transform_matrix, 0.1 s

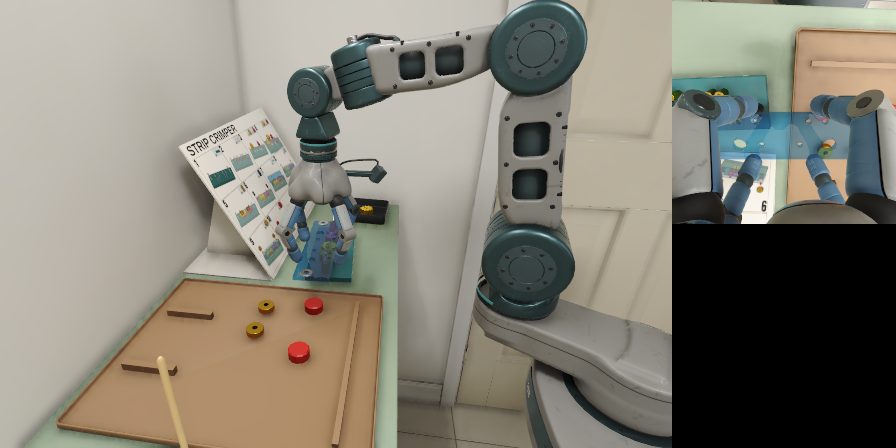R 524 -142 901, 0 0 -100, 65 76 0, 83, tips 0 -50 157, 51 0 157, 0 51 157, -51 0 157. Base. Camera 377 440 1232, 18 -88 -44, -98 -20 0
matrix: -0.764 0.645 -0.004 0.524 0.645 0.764 0.002 -0.142 0.004 -0.001 -1.000 0.901; gripper: 0.083; thumb: 0.000 -0.050 0.157; index: 0.051 0.000 0.157; middle: 0.000 0.051 0.157; ring: -0.051 0.000 0.157
base: 0.000 0.000 0.000

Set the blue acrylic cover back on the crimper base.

matrix: -0.773 0.635 -0.004 0.525 0.635 0.773 0.003 -0.197 0.005 -0.001 -1.000 0.900; gripper: 0.068; thumb: 0.000 -0.042 0.156; index: 0.038 0.000 0.155; middle: 0.000 0.038 0.155; ring: -0.036 0.000 0.155
